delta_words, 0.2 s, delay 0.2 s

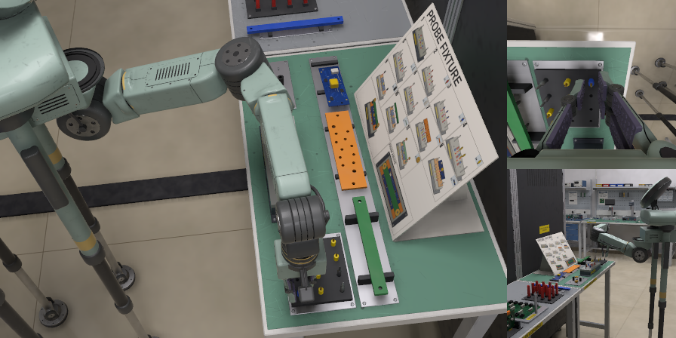R 25 1052 490, 0 100 0, -100 0 -10, 20. Camera 1918, -5 81 59, 100 6 0

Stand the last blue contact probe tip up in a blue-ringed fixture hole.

R down 14 tipaway 0
